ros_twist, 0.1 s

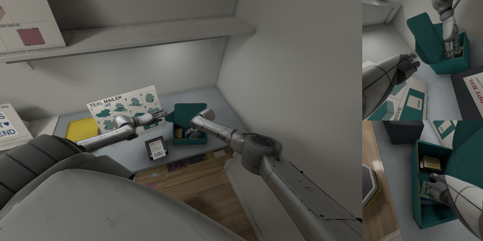R 575 139 40, -4 -45 -89, 11 88 -45, 41, tips 30 105 101, 29 155 104, 16 169 105, -18 154 109. L 491 433 103, 31 -12 -94, -88 34 -34, 37, tips 30 -105 101, 28 -155 104, 5 -162 115, -19 -157 105. Base. Head 28 52. Camera 115 36 818, 55 29 -78, 47 -88 0

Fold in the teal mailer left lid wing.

right_twist: {linear: {x: 0.000, y: 0.000, z: 0.000}, angular: {x: 0.00, y: 0.00, z: 0.00}}
right_gripper: {position: 0.026}
right_thumb: {thumb_x: 0.000, thumb_y: 0.000, thumb_z: 0.000}
right_index: {index_x: 0.000, index_y: 0.000, index_z: 0.000}
right_middle: {middle_x: -0.014, middle_y: -0.001, middle_z: 0.004}
right_ring: {ring_x: 0.001, ring_y: 0.002, ring_z: -0.012}
left_twist: {linear: {x: 0.000, y: 0.000, z: 0.000}, angular: {x: 0.00, y: 0.00, z: 0.00}}
left_gripper: {position: 0.037}
left_thumb: {thumb_x: 0.000, thumb_y: 0.000, thumb_z: 0.000}
left_index: {index_x: 0.000, index_y: 0.000, index_z: 0.000}
left_middle: {middle_x: 0.000, middle_y: 0.000, middle_z: 0.000}
left_ring: {ring_x: 0.000, ring_y: 0.000, ring_z: 0.000}
cmd_vel: {linear: {x: 0.000, y: 0.000}, angular: {z: 0.00}}
head: {pan: 0.00, tilt: 0.00}
